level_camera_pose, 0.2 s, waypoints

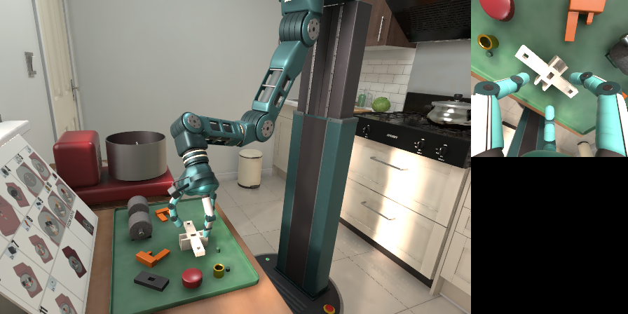R -79 382 620, 0 100 0, -53 0 85, 76, tips 0 -47 152, 40 23 152, -40 23 153. Base. Camera 445, 1 31 95, 100 -4 0
R480596405500600500447500585076t500500500i500500500m500500500 B500500500

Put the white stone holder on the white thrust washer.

R480600405500600500447500585077t500499500i501500500m501500500
